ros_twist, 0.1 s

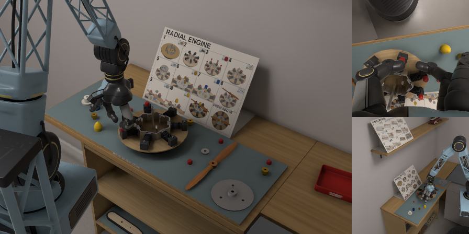R 490 -35 997, 0 -1 -100, 53 85 -1, 23, tips 0 -24 158, 30 122 159, 0 22 160, -30 125 157. Base. Camera -526 -553 1844, 77 24 -59, 31 -95 1

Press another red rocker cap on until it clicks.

twist: {linear: {x: -0.017, y: -0.031, z: 0.052}, angular: {x: 0.00, y: 0.00, z: 0.00}}
gripper: {position: 0.025}
thumb: {thumb_x: 0.000, thumb_y: -0.009, thumb_z: 0.019}
index: {index_x: 0.000, index_y: 0.000, index_z: 0.000}
middle: {middle_x: 0.000, middle_y: 0.000, middle_z: 0.000}
ring: {ring_x: 0.000, ring_y: 0.000, ring_z: 0.000}
cmd_vel: {linear: {x: 0.000, y: 0.000}, angular: {z: 0.00}}
